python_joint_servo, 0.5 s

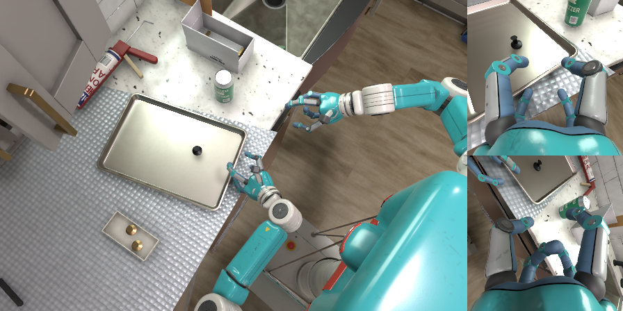R joints 20 53 -20 137 -136 68 -64, 442 -209 149, 67 44 -60, 54 -84 0, 50, tips 0 -32 123, 48 0 123, 0 31 124, 17 0 84. L joints 46 18 -70 108 -10 -79 -151, 476 -16 52, 85 -25 -48, 12 -77 62, 68, tips 0 41 123, 41 0 123, 0 -41 124, -41 0 123. Torso joints 528. Camera 314 233 1063, 19 -24 -95, -76 -65 1
right.servo_j([0.354, 0.922, -0.341, 2.391, -2.370, 1.186, -1.113])
right.gripper.move(0.050)
right.move_thumb(0.000, -0.032, 0.123)
right.move_index(0.048, 0.000, 0.123)
right.move_middle(0.000, 0.031, 0.124)
right.move_ring(0.017, 0.000, 0.084)
left.servo_j([0.806, 0.322, -1.218, 1.886, -0.166, -1.384, -2.640])
left.gripper.move(0.068)
left.move_thumb(0.000, 0.041, 0.123)
left.move_index(0.041, 0.000, 0.123)
left.move_middle(0.000, -0.041, 0.124)
left.move_ring(-0.041, 0.000, 0.123)
torso.move(0.528)

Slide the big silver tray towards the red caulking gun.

right.servo_j([0.354, 0.921, -0.342, 2.390, -2.371, 1.185, -1.114])
right.move_middle(0.000, 0.031, 0.123)
left.servo_j([0.820, 0.255, -1.210, 2.020, -0.169, -1.579, -2.686])
left.move_thumb(0.000, 0.041, 0.124)
left.move_middle(0.000, -0.040, 0.124)
